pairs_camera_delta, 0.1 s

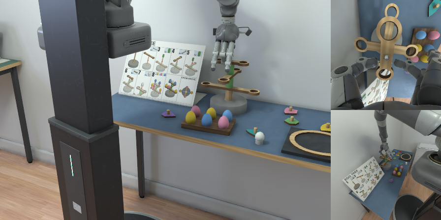R 276 -214 1622, 4 92 39, -40 38 -83, 40, tips 0 -33 157, 30 113 166, 0 31 160, -30 115 166. Base. Camera 668, -1 -92 -39

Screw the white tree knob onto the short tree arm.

position x=+0 y=-7 z=-4 rotation rx=-0.3 ry=-0.9 rz=+0.1 grip=+5 thumb thumb_x=+0 thumb_y=-2 thumb_z=+0 index index_x=+0 index_y=+10 index_z=-8 middle middle_x=+0 middle_y=+3 middle_z=+0 ring ring_x=+0 ring_y=+9 ring_z=-8 | base forward=+0 left=+0 turn_left=+0.0
